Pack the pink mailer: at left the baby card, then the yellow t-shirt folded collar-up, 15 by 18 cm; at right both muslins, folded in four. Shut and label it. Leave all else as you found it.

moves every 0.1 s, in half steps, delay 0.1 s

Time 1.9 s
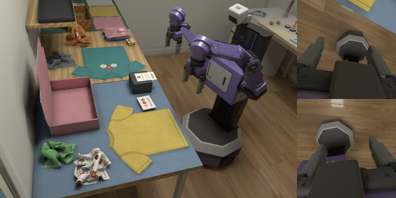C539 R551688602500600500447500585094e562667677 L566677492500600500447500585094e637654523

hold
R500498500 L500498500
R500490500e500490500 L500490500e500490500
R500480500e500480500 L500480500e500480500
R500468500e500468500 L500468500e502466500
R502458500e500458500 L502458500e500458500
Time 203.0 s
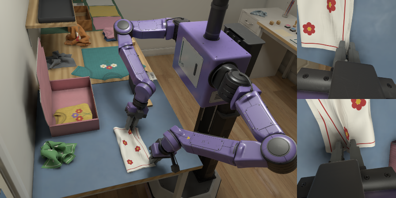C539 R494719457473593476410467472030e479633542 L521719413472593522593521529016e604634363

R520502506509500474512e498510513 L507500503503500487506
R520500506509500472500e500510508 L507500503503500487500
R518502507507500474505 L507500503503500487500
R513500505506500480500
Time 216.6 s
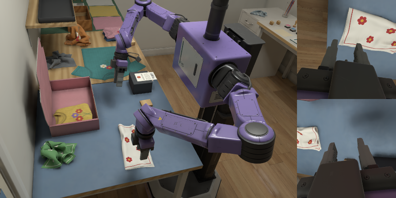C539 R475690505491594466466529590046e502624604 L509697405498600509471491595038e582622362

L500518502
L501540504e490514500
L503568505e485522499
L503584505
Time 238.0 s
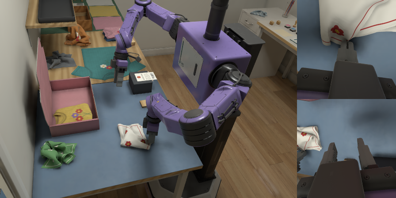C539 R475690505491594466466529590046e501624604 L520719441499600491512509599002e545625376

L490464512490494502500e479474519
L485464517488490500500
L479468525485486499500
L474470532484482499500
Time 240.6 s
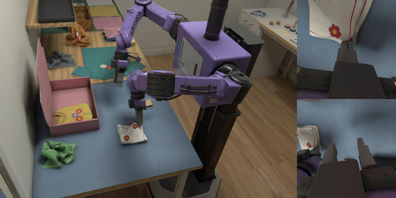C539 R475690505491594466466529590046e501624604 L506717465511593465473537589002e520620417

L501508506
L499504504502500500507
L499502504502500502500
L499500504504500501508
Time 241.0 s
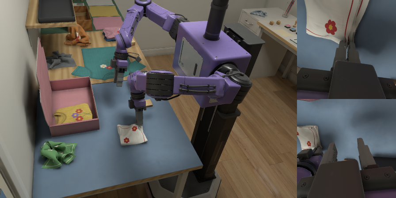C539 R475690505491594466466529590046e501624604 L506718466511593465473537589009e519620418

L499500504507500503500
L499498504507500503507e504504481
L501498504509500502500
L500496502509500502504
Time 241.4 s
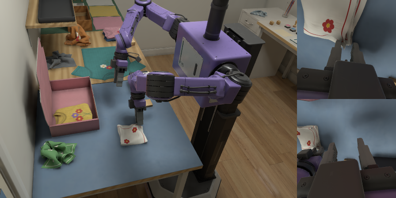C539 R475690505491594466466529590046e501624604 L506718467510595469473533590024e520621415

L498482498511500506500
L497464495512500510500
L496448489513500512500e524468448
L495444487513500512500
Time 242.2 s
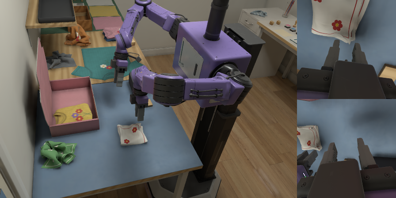C539 R475690505491594466466529590046e501624604 L505707465501598480470520593031e525614405

hold
hold
hold
R502500498 L500496492502502500500
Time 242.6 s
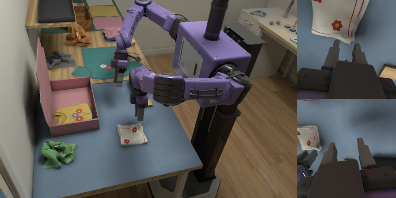C539 R475690505491594466466529590046e501624604 L505707465501598479470520593031e525614405

R501500496 L498490482503502504500
R504500491502500500500 L497482464506504507500
R505498487 L495474448508506511503e542490434
R508498480504502499500 L492466432511510512500e558492417
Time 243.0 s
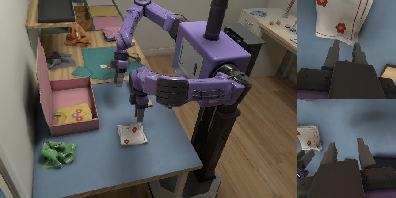C539 R476690504491594467466528590046e500623602 L504705459497598482472516595032e529613398

R509498476504502499500 L490460420511512516504e576492405
R510500471506502499500 L488454411512512518500e595498397
R512500471506500499503 L487452407512514520500e611508396
R514500467506500499500 L484450403514514520500
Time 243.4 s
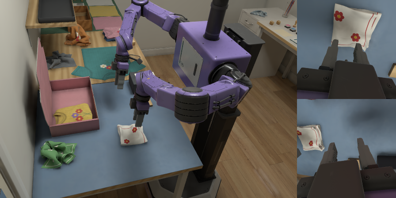C539 R477690499491595470468526591047e496621597 L502697444486599491478506597036e545612379

R515498464506500501500 L484452403514516518504
R515500462508500500500 L483454406514514518500
R515500462508502498500 L480458412511514516500
R515500462508502498500 L478464423511514514500
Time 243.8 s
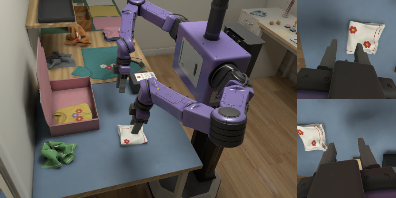C539 R480690493492596474468522592049e490617588 L499688428474597502488495599040e568617366

R516500460506502499500e474486444 L474468432511514512500
R521502451508500498503e472486432 L469474439510516510500
R522506440510500498500e469488417 L464476442508516511500
R530510427514500497500 L460480443508518509500
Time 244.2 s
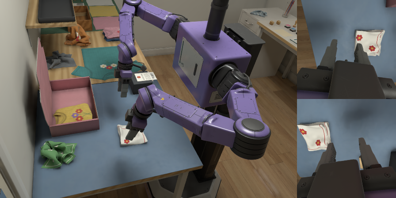C539 R483690484492598480469517593052e485614576 L493683416468594511498488599040e579621363

R533512414514502497500 L455478442508518509500
R538512405516502497500e482484363 L453480440508520509500
R538514398516500497503e492494359 L451480441508520509500
R540514396516500497500e502502359 L450482443508520509500
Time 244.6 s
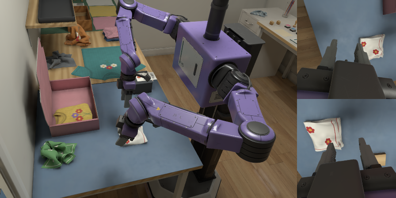C539 R489692468494599490470508595055e481611552 L485680405466592520510483598040e581622362

R540516396516500497500e514506360 L448482447508520509500e484508501
R539516402515502495500e523512371 L452484453508518509500
R536514407513502495500e529520382 L457486458506518507500
R532512418512500498500 L462486463503514505500
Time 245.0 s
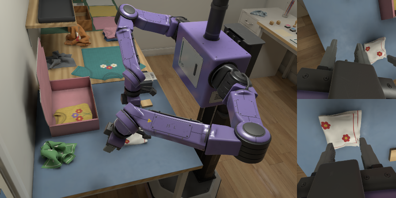C539 R496695450497600500471499596055e484613528 L476677396464589529523479595040e578623362

R527512431510500498503 L467490470503512505500
R518508449506500499500 L475492479503508504500
R512506467504500499500 L483494485503506504500
R507502482
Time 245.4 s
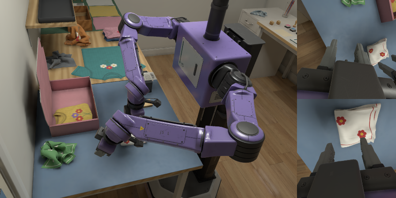C539 R500697439498600505471494595058e489616515 L471675392464587533529477593040e574623363

hold
hold
hold
hold
R502520500500500500497
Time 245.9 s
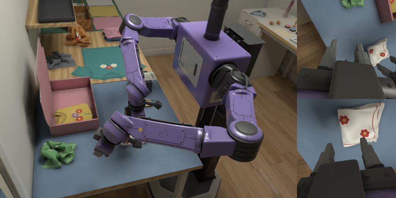C539 R501697438498600505470494595058e490616514 L471675392464587533530477593040e574623363

R504544497502498500493e500532490
R505572495502496500500e502548481
R505586493e505556476
R503580495500496500500e506548480
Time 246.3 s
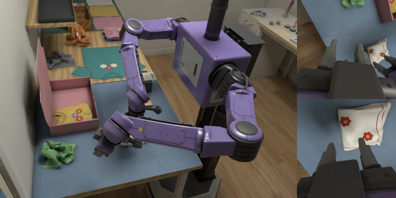C539 R501708437498600507469493595051e490623511 L471675392464587533530477593040e574623363

R504564497e505538487 L500500500
R500544500e503526493
R500532500e503520493
R500526500e502516498
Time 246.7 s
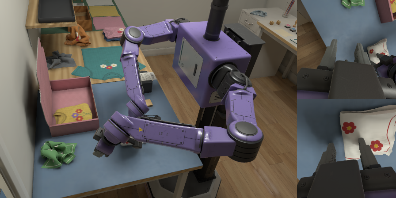C539 R501717437499600507468493594051e491628509 L471675391464587533530477593040e574623363

R500520500e501516496
R500516500
R500510500
hold
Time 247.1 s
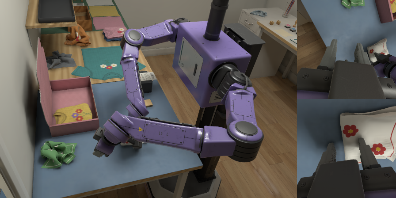C539 R501721437499600506468493594051e491631509 L471675391464587533530477593040e574623363

hold
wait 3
R500500500500500502494
R498500502
R499500504502500502495
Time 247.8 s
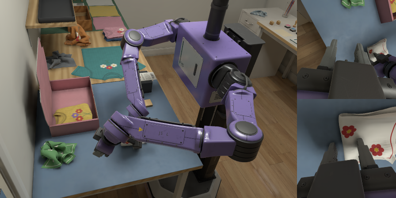C539 R501721437498600507468493594045e492631509 L471675392464587533530477593040e574623363

R497500507
R498500509502500500495 L500500500
R498500509502500500500
R497500507502500502495
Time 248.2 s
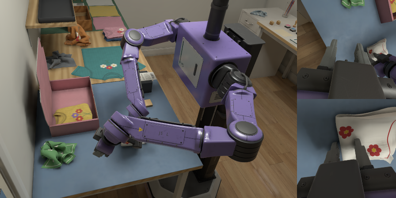C539 R501721438498600508468492594035e491630509 L471675391464587533530477593040e574623363

R497500507502500502500
R497500507504500501493
R497500507504500501500
R497500507504500501495
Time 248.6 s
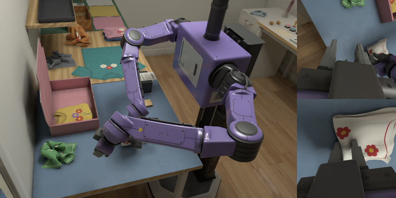C539 R500721439497599510468489594023e492630509 L471675391464587533530477593040e574623363

R497500507505500503500
R500500508507500503495
R499500506
R499500506504500501496
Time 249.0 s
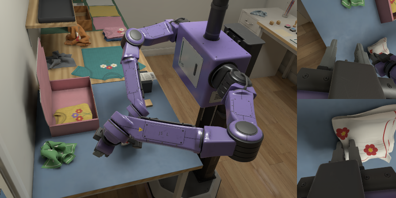C539 R500721440495599513468486594014e492629508 L471675391464587533530477593040e574623363

R497500507
R498500509500500500495
R497500507
R497500507
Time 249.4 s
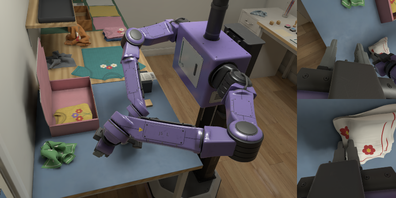C539 R500721442495599514468485594009e492629508 L471675391464587533530477593040e574623363

hold
hold
R500500500500500500504
R500500500500500500490
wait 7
R499494504
R498484509498500498500
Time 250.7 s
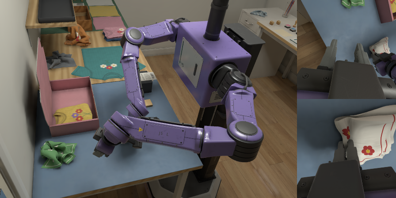C539 R500720442495599514468485594008e492628509 L471675391464587533530477593040e574623363

R497472513493500497500e481484528
R493462518491500496500e475480540
R492454522491500496500e475474546
R489448527491500496500
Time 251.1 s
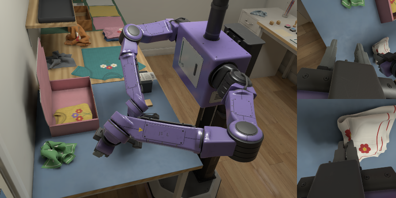C539 R499715444497599510468490594008e488624515 L471675391464587533530477593040e574623363

R490442531491500496500
R487436535491498496500
R486430540491498496500e481460565
R482428542493498497500e482466571
